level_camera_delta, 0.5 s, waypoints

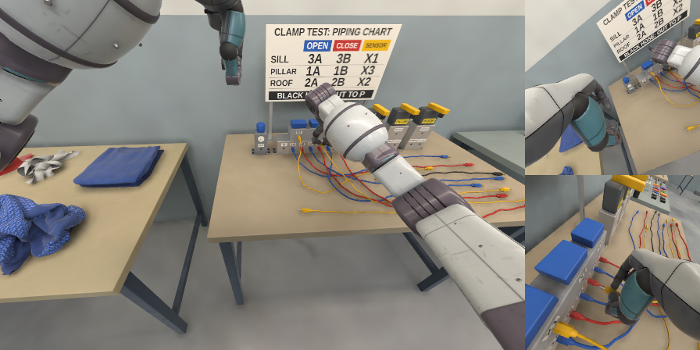R 269 436 731, -21 95 23, 98 20 5, 0, tips 24 42 133, 27 70 136, 9 55 80. L -58 100 425, 0 100 0, 7 0 -100, 13, tips 24 -34 133, 26 -81 135, 8 -55 93. Base. Head -4 40. Camera 530, 0 64 77, 100 0 0

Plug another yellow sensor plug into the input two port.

R500498530500500500499t500503499i501494496m500500500 L501500500500500500501t500501500i499500500m500501500 B500500500 E496500
